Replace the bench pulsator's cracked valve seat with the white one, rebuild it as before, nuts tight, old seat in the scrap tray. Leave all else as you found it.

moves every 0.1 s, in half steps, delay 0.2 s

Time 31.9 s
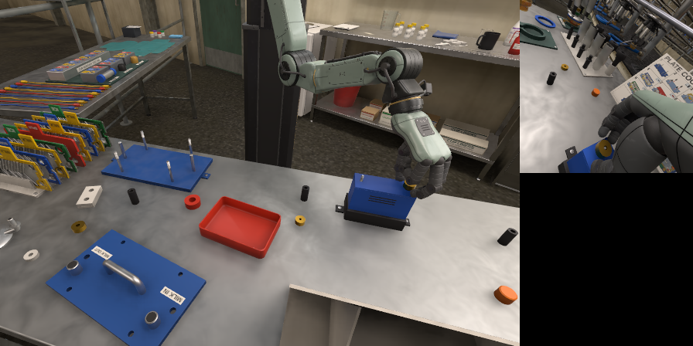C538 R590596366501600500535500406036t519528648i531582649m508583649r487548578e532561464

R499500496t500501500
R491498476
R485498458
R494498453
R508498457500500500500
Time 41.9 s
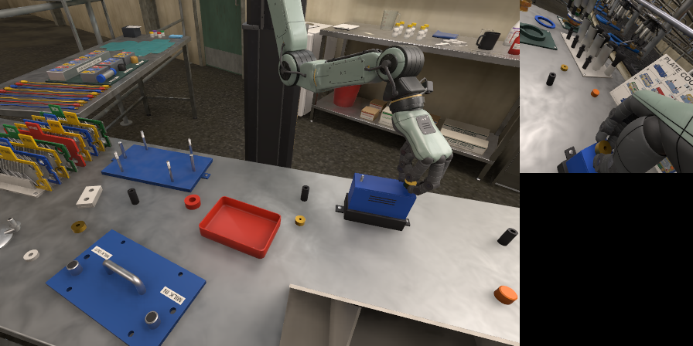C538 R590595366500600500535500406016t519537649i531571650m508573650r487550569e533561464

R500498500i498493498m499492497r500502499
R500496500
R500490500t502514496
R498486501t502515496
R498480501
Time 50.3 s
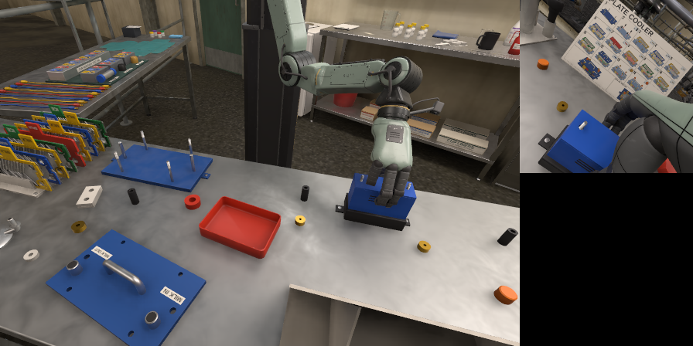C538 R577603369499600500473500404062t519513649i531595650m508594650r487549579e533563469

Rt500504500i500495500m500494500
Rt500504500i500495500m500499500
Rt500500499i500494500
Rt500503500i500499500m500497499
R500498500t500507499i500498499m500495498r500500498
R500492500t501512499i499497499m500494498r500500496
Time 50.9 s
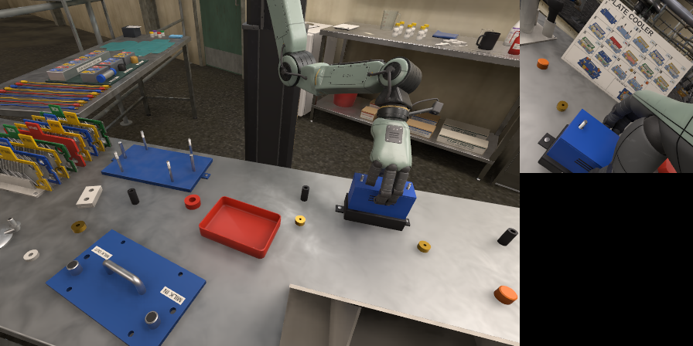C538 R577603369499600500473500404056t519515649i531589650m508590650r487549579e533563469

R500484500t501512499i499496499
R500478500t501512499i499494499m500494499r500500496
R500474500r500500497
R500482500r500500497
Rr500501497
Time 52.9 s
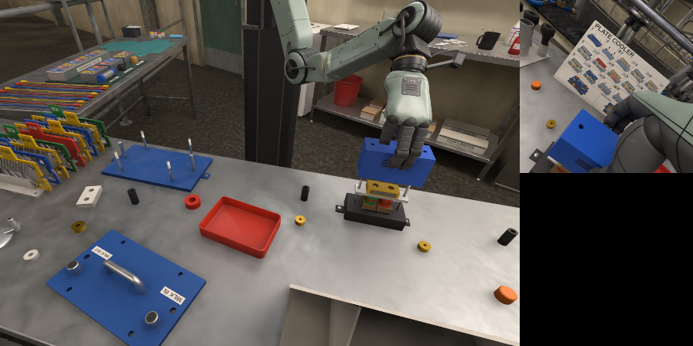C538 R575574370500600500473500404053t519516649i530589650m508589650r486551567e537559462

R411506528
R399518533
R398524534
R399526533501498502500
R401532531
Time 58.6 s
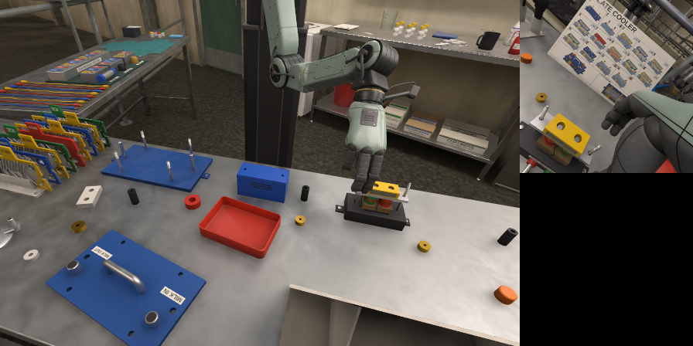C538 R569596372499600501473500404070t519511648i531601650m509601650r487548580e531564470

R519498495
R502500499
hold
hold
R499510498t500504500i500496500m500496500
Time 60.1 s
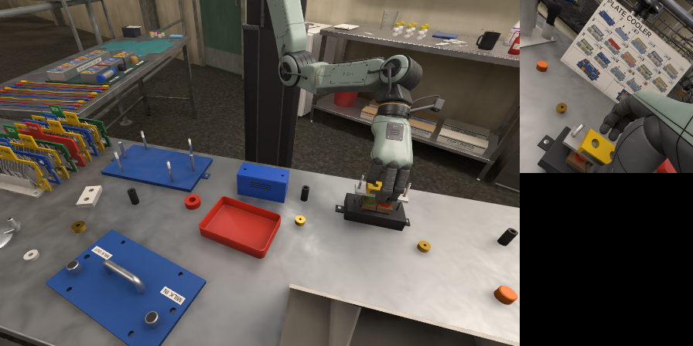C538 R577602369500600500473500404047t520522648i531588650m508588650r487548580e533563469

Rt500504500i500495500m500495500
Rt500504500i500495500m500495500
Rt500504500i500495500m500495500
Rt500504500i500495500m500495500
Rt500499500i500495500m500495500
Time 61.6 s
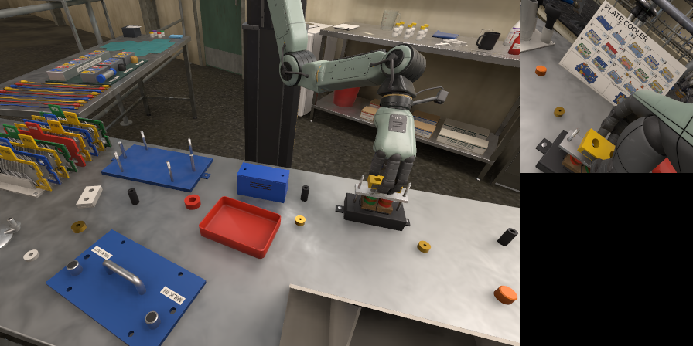C538 R577597369500600500473500404030t520529649i531578650m508578650r487549573e534562468

R500498500
R499492498
R499484496
R497484487
R495492475
R492508460
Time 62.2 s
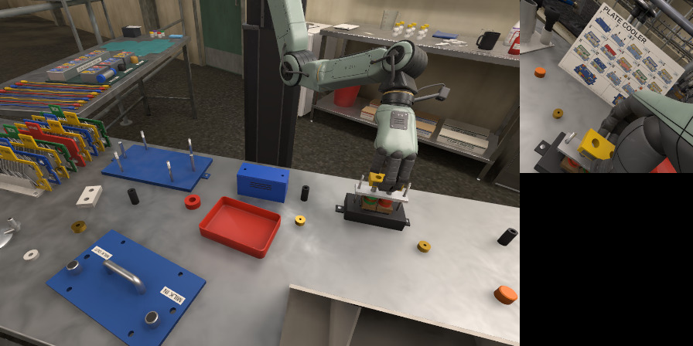C538 R577594368500600500473500404030t520529649i531578650m508578650r487550572e534562466

R491522445
R488534427
R484546416
R484556419500498500500
R486562433
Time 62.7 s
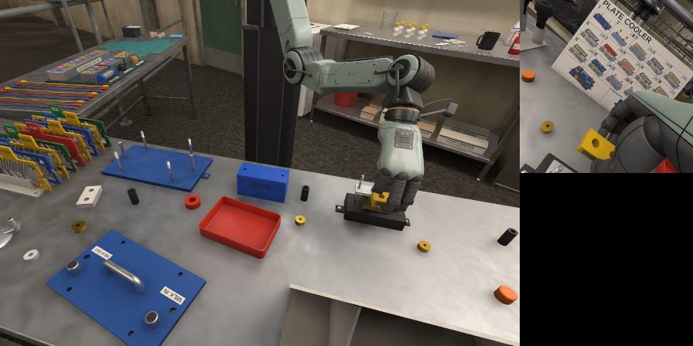C538 R574603349500600501473501404030t520529649i531578650m508578650r487550572e536556455

R492564462497500500500
R498564488
R500556500
R500542500
R500530500
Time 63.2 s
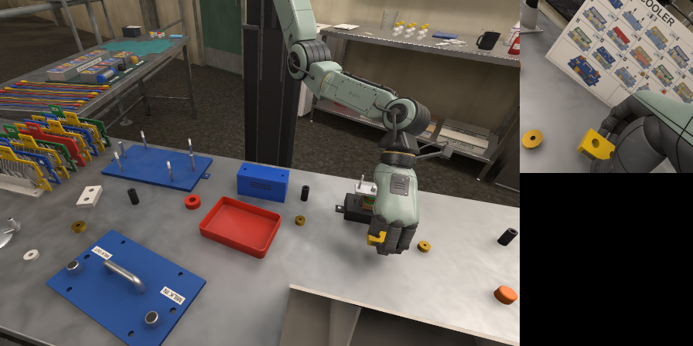C538 R572618342500600501474501404030t520529649i531578650m508578650r487550572e537551448

R500522500
R501512502
hold
hold
hold
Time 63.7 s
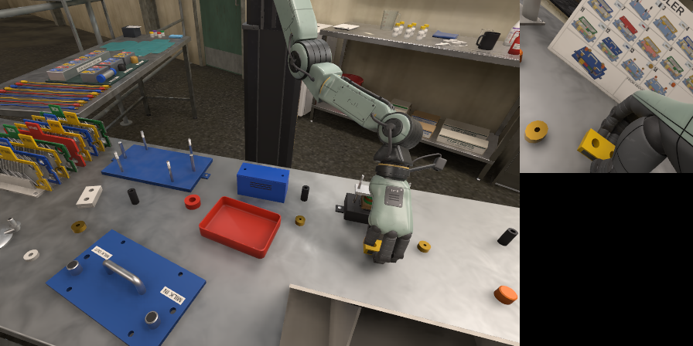C538 R573623342500600500474500404030t520529649i531578650m508578650r487550572e538550447

Rt500505499m500498499
Rt500502500i500499500m500499500
Rt500499500i500501500m500501500
hold
Rt500499500i500501500m500501500
Rt500499500i500501500m500501500
R499500498t500497500i500503500m500503500
Rt500493500i500509500m500508500r500499502
Rt500489500i500512500m500512500r500499505
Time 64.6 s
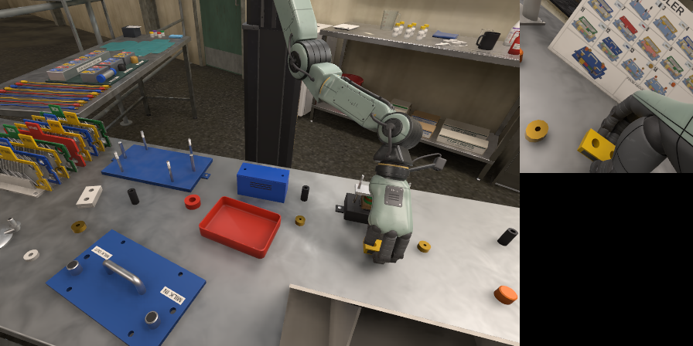C538 R572623342500600500474500404035t520526649i531580650m508580650r487550572e538550447

Rr500499506
Rt500497500r500499505
Rt500502500r500500503
Rt500504500r500500502
hold
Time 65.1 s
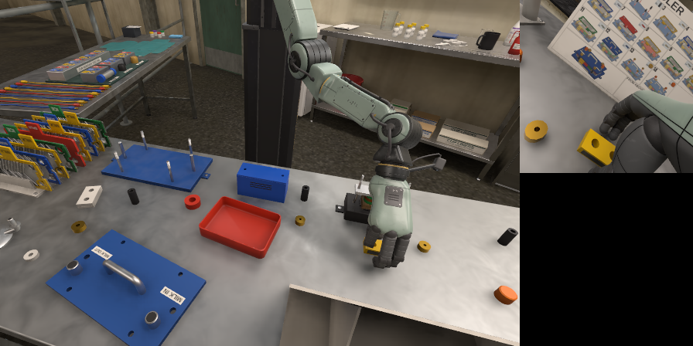C538 R572623342500600500474500404055t520517649i531592650m508592650r487548578e538550447

R500496500
R500478500
R500460500
R500448500
R500442506
R504436523
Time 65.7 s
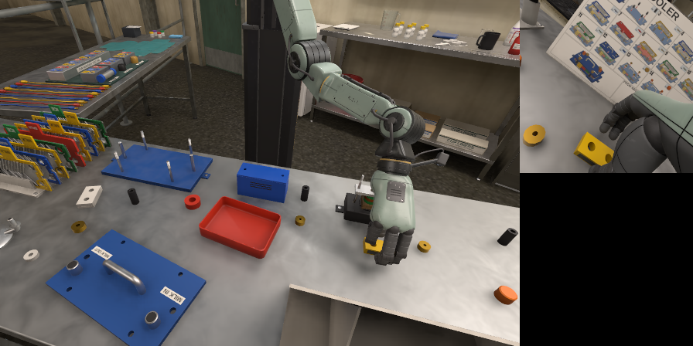C538 R572616341500600500474500404053t520520649i531592650m508592650r487549579e537551448

R509432545
R513436565
R516448578
R516468584
R514488579
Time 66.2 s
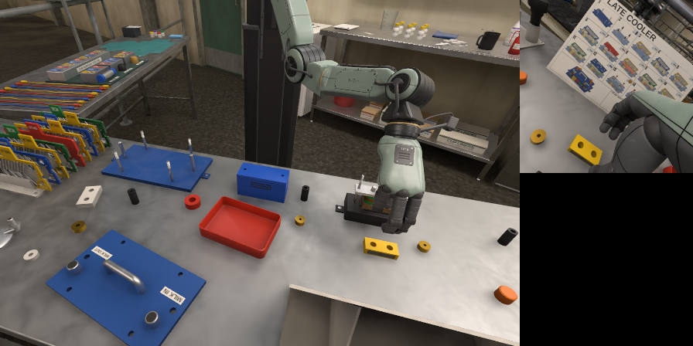C538 R574600353500600499474500404053t520520649i531592650m508592650r487549579e535558458

R512510561
R509522539
R505518519
hold
hold
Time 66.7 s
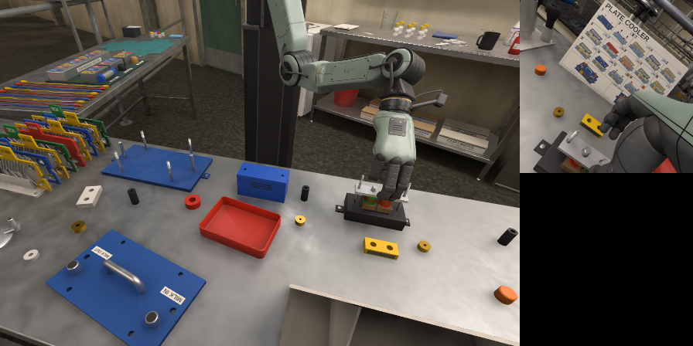C538 R577599369500600500474500404053t520520649i531592650m508592650r487549579e533563468

hold
R498510501500502500500t500502500i499498500m500498500
R498520501t500505500i499495500m500495500
R500522500i500495500m500495500
R500520500t500505500i500495500m500495500
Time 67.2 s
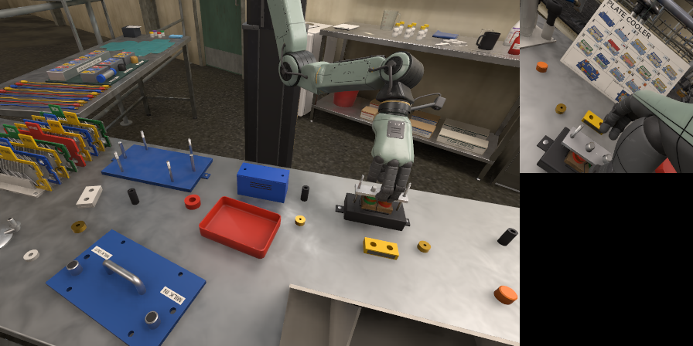C538 R577602369500600500473500404049t520522649i531590650m508590650r487549579e533563469

R498514501t500504500i500495500m500494500
R500508500t500504500i500495500m500495500
R500504500t500504500i500495500m500494500
Rt499505500i500495500m500494500
Rt499505500i500495500m500494500
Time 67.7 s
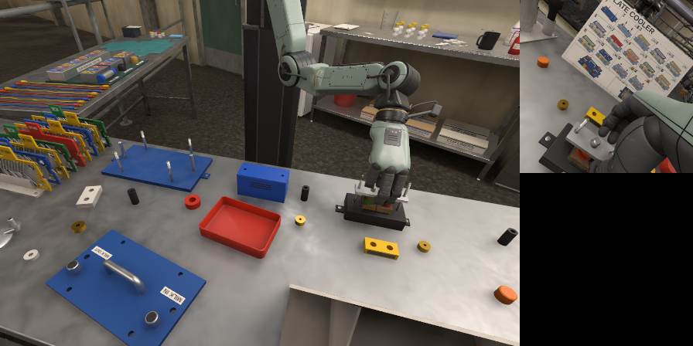C538 R577605369500600500473500404033t520529649i531581650m508581650r487549579e533563469

Rt499500500i500495500m500494500
Ri500494500m500500499
Rt500506499i500499500m500498499
Rt501512497i500499499m500497498r500500497
Rt501514497i499498498m500495498
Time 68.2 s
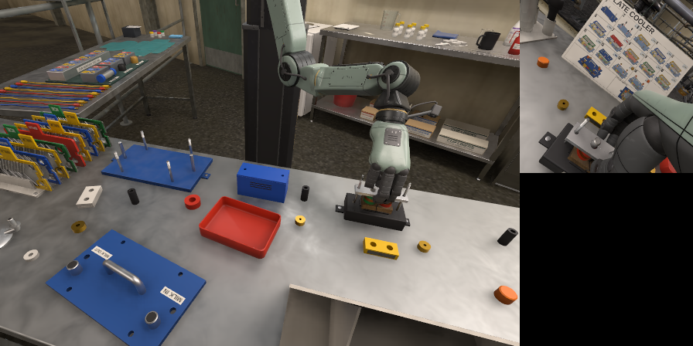C538 R577605369500600500473500404029t519529649i531577651m508578650r487549579e533563469

R500494500t501511497r500500496
R500486500t501511498i499495499m499494498r500500497
R500476500r500500497
R500472500r500500497
R500482500r500500497
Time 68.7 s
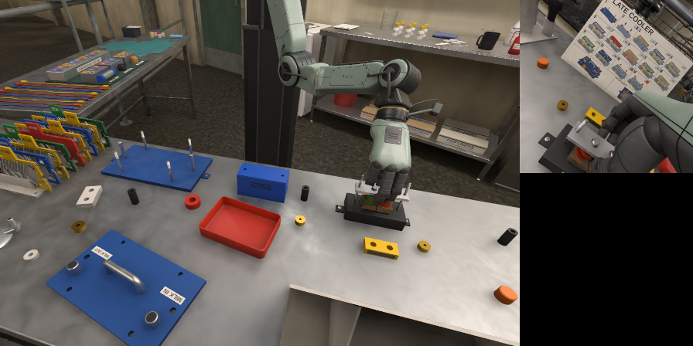C538 R577603369500600500473500404028t520531649i530578650m508578650r487549574e533563469

R500494500r500501497
hold
Rr500501497
R500498500
R500492500
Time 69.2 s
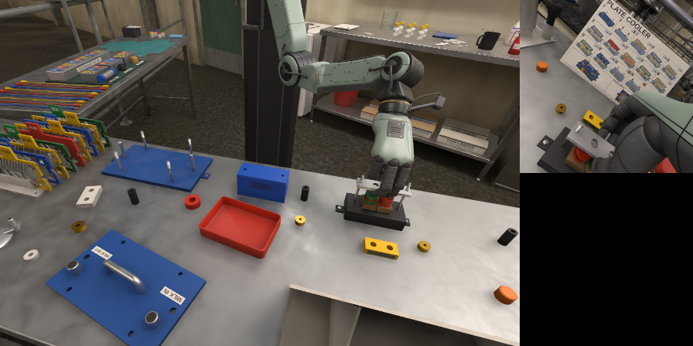C538 R577600369500600500473500404028t519531649i530578650m508578650r487550570e533563468

R500484500r500501498
R500476500
R500468500
R500458500
R499452498
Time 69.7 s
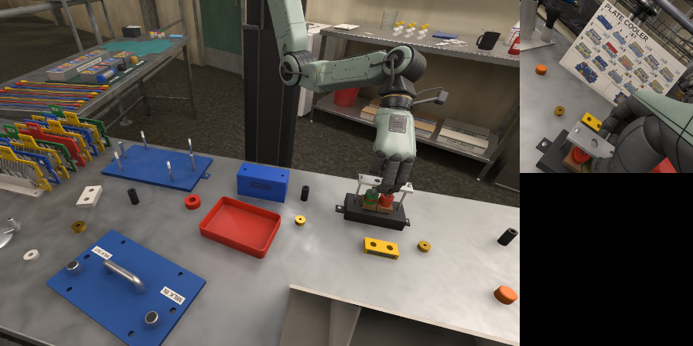C538 R577595369500600500473500404028t520531649i530578650m508578650r487551567e534562467

R497460490
R496476477
R492510457
R488540439500498500500
R486560431
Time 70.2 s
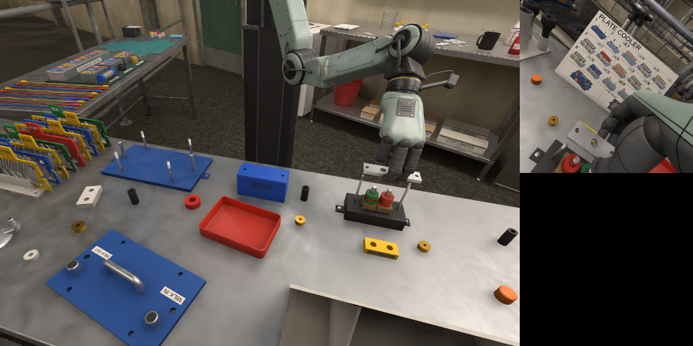C538 R576588364500600500473500404028t520531649i530578650m508578650r487551567e536559462

R485564426499498498500
R486568428
R487570435
R492566457
R496560480
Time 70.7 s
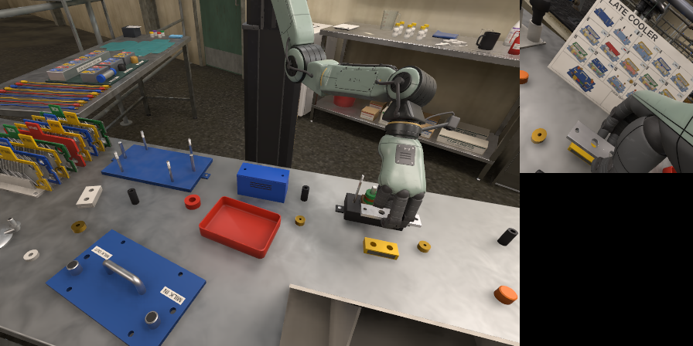C538 R573606345500600501474501403028t520531649i530578650m508578650r487551567e536553451

R498550494t500510498r499501500
R499538498
R500528500
R500522500
R501512502
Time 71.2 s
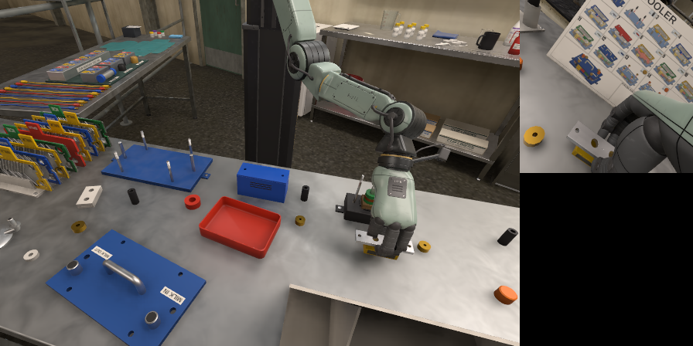C538 R572619342500600500474500403028t519531649i530578650m508578650r486552567e537551448

hold
R500500503500498500500
hold
hold
Rt500508499i500496499m500496499
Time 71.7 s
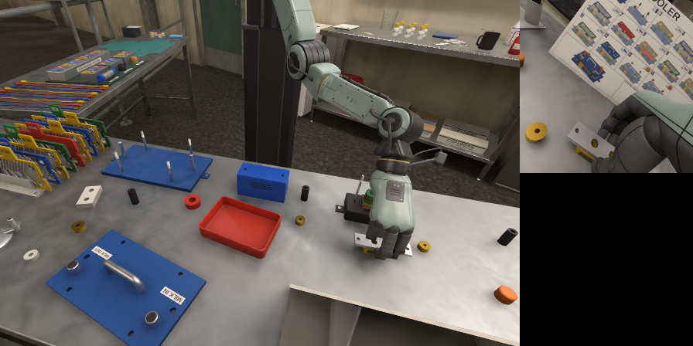C538 R572620342500600500475500403027t519531649i530578650m508577650r486552567e537551449

Rt500503500i500499500m500499500
Rt500499500i500501500m500501500
hold
Ri500501500m500501500
Rt500499500i500501500m500501500
Rt500497500i500503500m500503500
Rt500493500i500508500m500507500r500499503
R499500498t500492500i500510500m500510500r501497507
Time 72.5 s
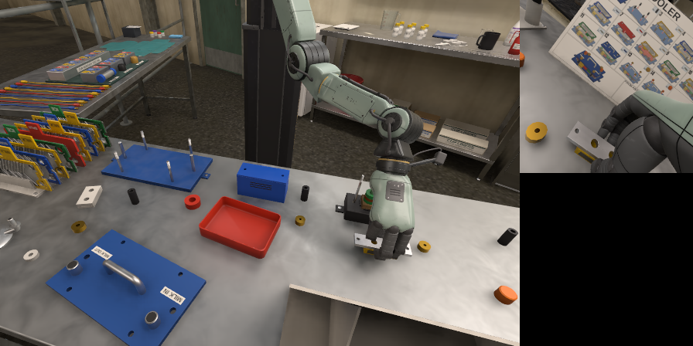C538 R572620342500600500475500403033t519528649i531580650m508580650r486552567e537551449

Ri500509500m500509500r501497508
R500500500t500498500r501498508
Rr500499506
Rr500500504
hold
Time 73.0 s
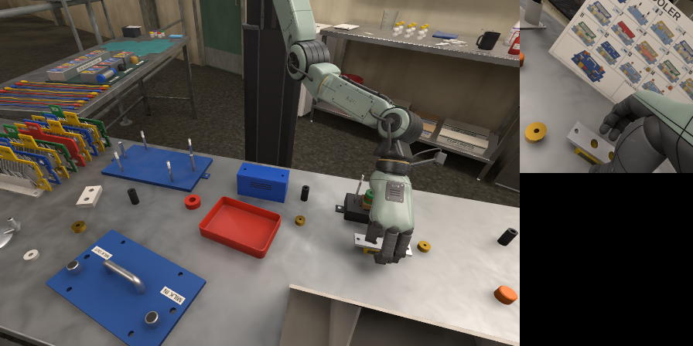C538 R572620342500600500475500403051t519521649i531591650m508591650r487548578e537551448

hold
hold
R500496500
R500478500
R500460500
R501446504500498500500
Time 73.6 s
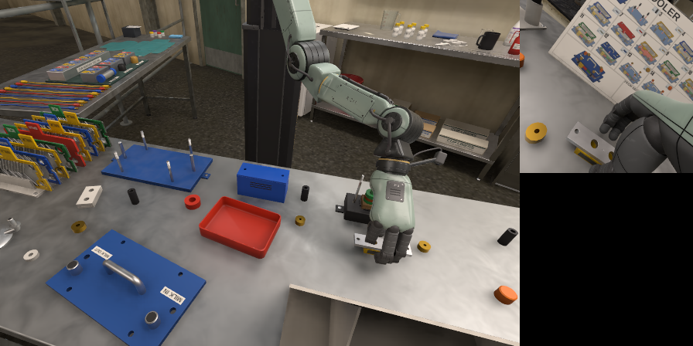C538 R572618342500600500475500403051t519521649i531591650m508591650r487548579e537552449

R503438513500494500500
R513438534500486500500
R519442554500476500500
R524450566500470500500
R526460572503468500500
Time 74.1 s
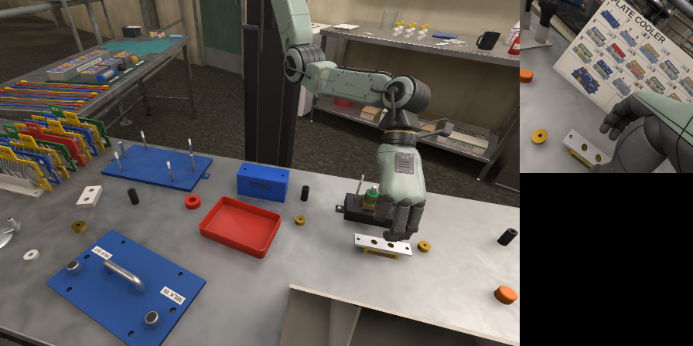C538 R575602349500600499486499401051t519521649i531591650m508591650r487548579e534556456

R528476573503466500500
R525492570503466500500
R519516554502476499500
R512534529502488499500
R505532512503494500500
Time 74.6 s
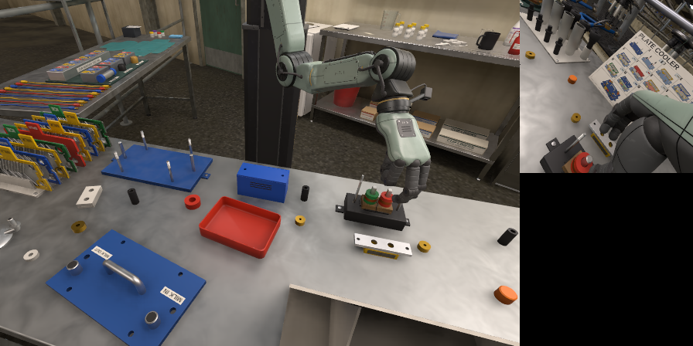C538 R582599368501600500515500401051t519521649i531591650m508591650r487548579e530564468

hold
R500504500500500500500
hold
Rt500502500i500498500m500499500
R500508500t500506500i500495500m500495500
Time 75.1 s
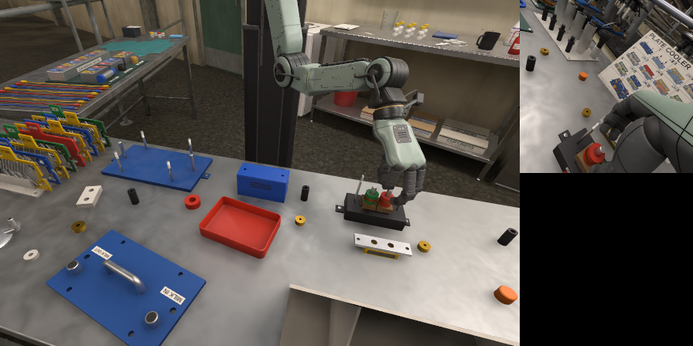C538 R582602369500600500517500401051t519521649i531591650m508591650r487548579e529564470

R499522498t500506500i500494500m500494500
R499530498t500506500i500494500m500494500
R500528500t500505500i500494500m500494500
R500520500t500505500i500494500m500494500
R500514500t500506500i500494500m500494500
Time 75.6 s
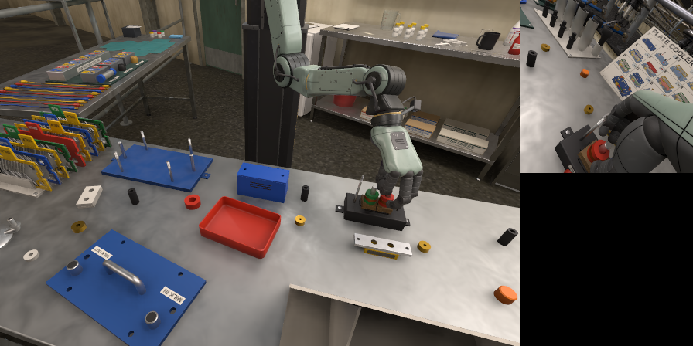C538 R582607369500600501516501401036t519529649i531583650m508584650r487548579e529565470

R500508500t500506500i500494500m500494500
Rt500506500i500494500m500494500
Rt500501500i500498500m500494500
Rt500504499i500497499m500499499
Rt501508497i499496498m500498498r500500498
Rt501508498r500500496
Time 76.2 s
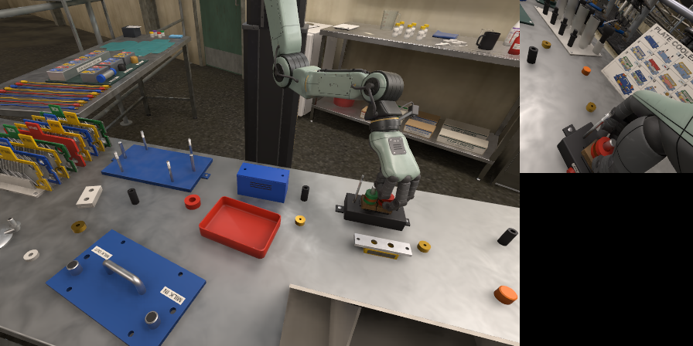C538 R582609369500600500516500401024t519533650i531577651m508575651r487548579e529565471

hold
Rr500500496
R500494500
R500488500r500501497
R500478500
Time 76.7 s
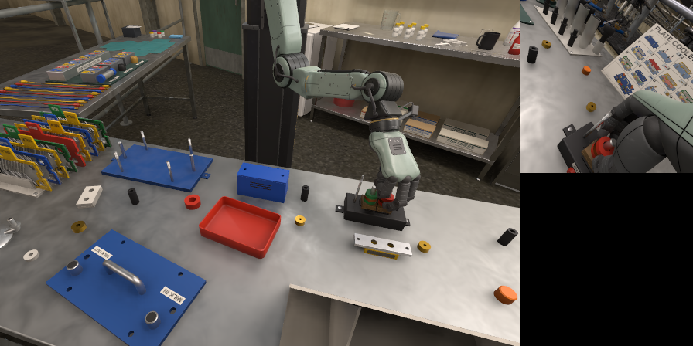C538 R582609369500600500516500401023t519534649i531577650m508576650r487549575e529565471

R500472500r500501498
R500480500
R500492500t501508498i500495499m500497499r500501499
Rr500501498
hold
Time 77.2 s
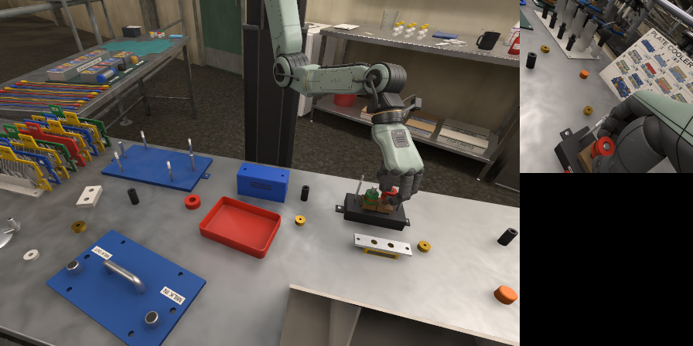C538 R582604369500600500516500401023t519534649i531577650m508576650r487550572e529564470

Ri499495499
R500494500
R500486500
R500476500
R498470501
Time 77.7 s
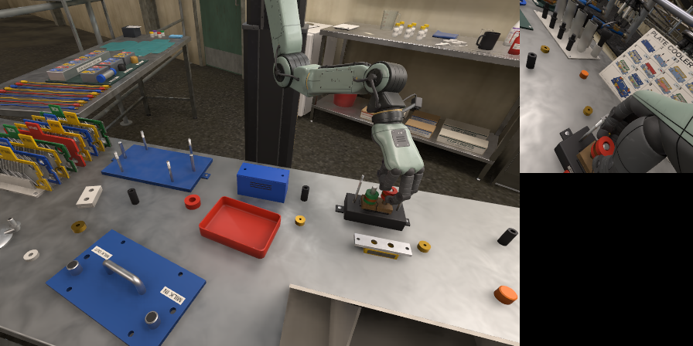C538 R582603369500600500516500401023t519534649i531577650m508576650r487551570e529564470

R498460501
R500452500
R503446497
R506444498
R528456492
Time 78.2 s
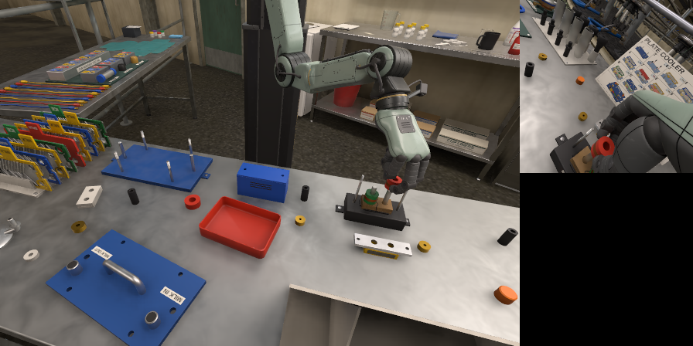C538 R582593369500600500516500401023t519534649i531577650m508576650r487551570e531563467

R557476484
R577504480
R584532476
R583556477
R574570479
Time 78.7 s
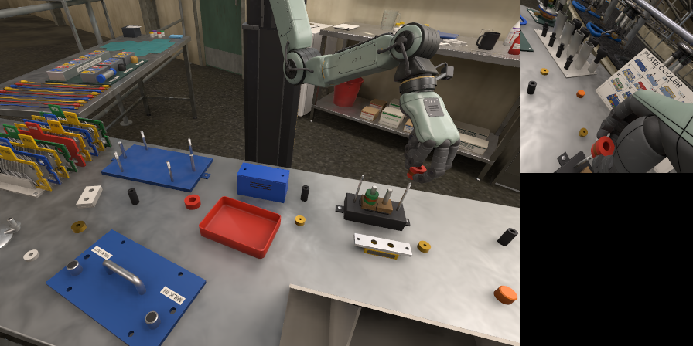C538 R595587365500600501516501401023t519534649i531577650m508576650r487551570e540557460

R560580484
R549586487
R532584491
R513572497
R501558502
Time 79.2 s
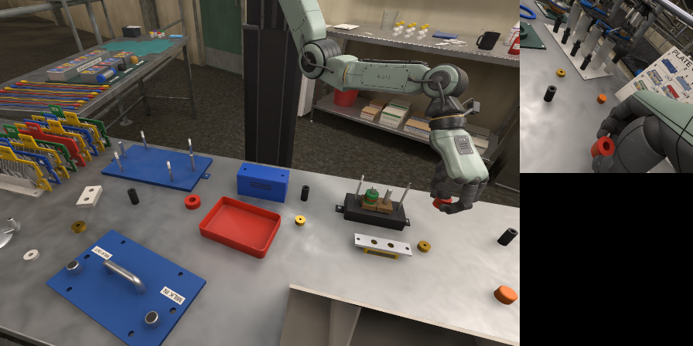C538 R613608360500600501516501401023t519534649i531577650m508576650r487551570e549550455

R498544501
R498532501
R497524500499500498500
R500514500
hold
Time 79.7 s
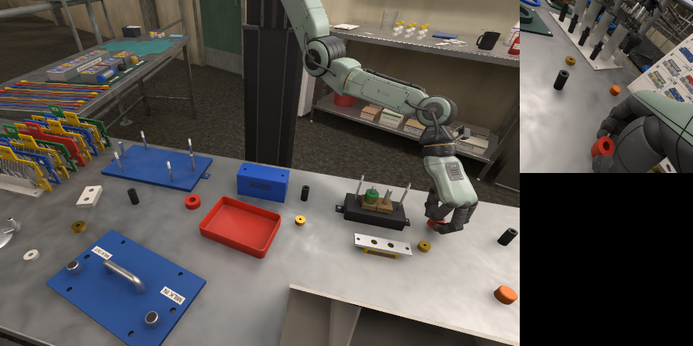C538 R613621360500600501517500401023t519534649i531577650m508576650r487551570e550550454

hold
R498500501t500507499r500500499
Rt500503500i500498500m500499500
Rt500499500i500501500m500501500r500500501
Rr500500501
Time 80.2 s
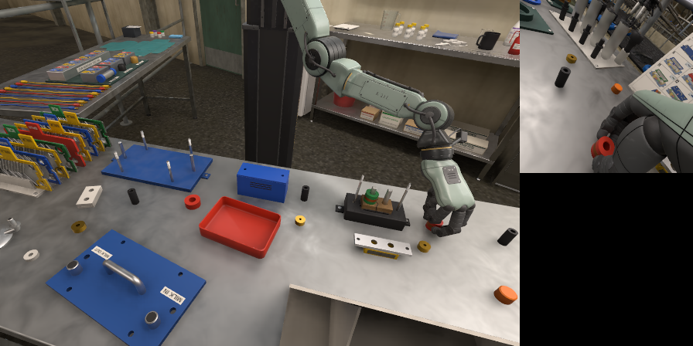C538 R613622360501600500516500401023t519534649i531577650m508576650r487551569e550550455

Ri500501500m500501500
Rt500499500i500501500m500501500
Rt500498500i500502500m500502500
Rt500494500i500506500m500506500r500499501
Rt500492500i500508500m500509500r500498505
Rt500495500m500507500r500499506
Rr500499507
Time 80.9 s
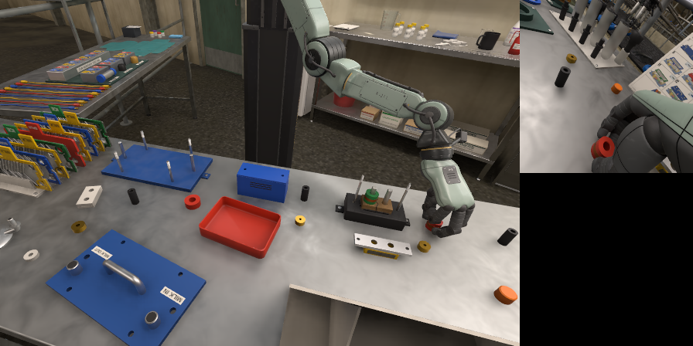C538 R613622360501600500516500401033t519529649i531582650m508581650r487550571e550550455

hold
Rr500499503
hold
Rr500500501
hold
hold
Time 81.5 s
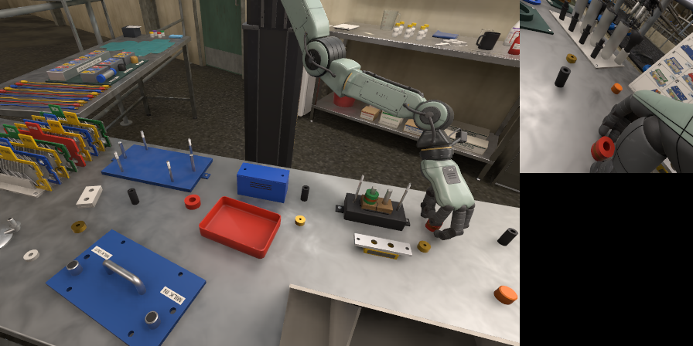C538 R613622360501600500516500401042t519525649i531587650m508586650r487548579e550550455

R500486500
R500466500
R500452500
R497448500
R485446504500500500500
R467446510
